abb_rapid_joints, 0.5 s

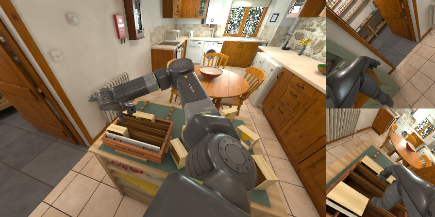R joints 107 54 -117 105 64 -95 123, 472 -369 182, 1 -2 -100, 31 -95 2, 55, tips 15 12 124, 24 82 125, 6 82 125, -10 41 62, -21 40 57. L joints -14 128 36 76 118 -76 9, 459 429 530, 0 -1 -100, -100 0 0, 96, tips 15 12 123, 21 -106 124, 4 -106 125, -13 -107 122, -28 -104 102. Torso joints 369. Base. Head -57 38. Camera 40 -71 624, 42 -66 -62, -84 -54 0
T_ROB_R: MoveAbsJ [107.3,53.9,-117.0,105.3,63.8,-95.1,123.4], vmax, fine, tool0;
T_ROB_R: g_MoveTo 54.7;
T_ROB_R: Set_thumb [14.8,11.9,124.0];
T_ROB_R: Set_index [23.9,81.7,125.2];
T_ROB_R: Set_middle [6.0,81.7,125.1];
T_ROB_R: Set_ring [-9.9,40.6,61.6];
T_ROB_R: Set_little [-21.3,39.8,56.8];
T_ROB_L: MoveAbsJ [-14.4,127.8,36.2,75.8,118.1,-76.3,9.4], vmax, fine, tool0;
T_ROB_L: g_MoveTo 96.0;
T_ROB_L: Set_thumb [15.0,12.0,123.1];
T_ROB_L: Set_index [21.1,-105.7,124.2];
T_ROB_L: Set_middle [4.0,-106.2,125.3];
T_ROB_L: Set_ring [-12.6,-106.9,121.5];
T_ROB_L: Set_little [-28.1,-104.4,102.2];
Set_torso [368.8];
Set_base [0.0,0.0,0.0];
Set_head [-57.2,37.9];

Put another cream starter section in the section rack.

T_ROB_R: MoveAbsJ [117.4,84.1,-120.3,117.3,53.1,-90.8,98.5], vmax, fine, tool0;
T_ROB_R: g_MoveTo 55.0;
T_ROB_R: Set_thumb [14.9,11.5,124.0];
T_ROB_R: Set_index [23.9,81.9,125.2];
T_ROB_R: Set_middle [6.0,82.0,125.1];
T_ROB_R: Set_ring [-9.9,41.0,65.4];
T_ROB_R: Set_little [-21.1,39.2,59.5];
T_ROB_L: MoveAbsJ [-14.5,128.2,36.4,75.1,118.3,-76.6,9.1], vmax, fine, tool0;
Set_torso [365.6];
Set_base [0.1,0.0,0.0];
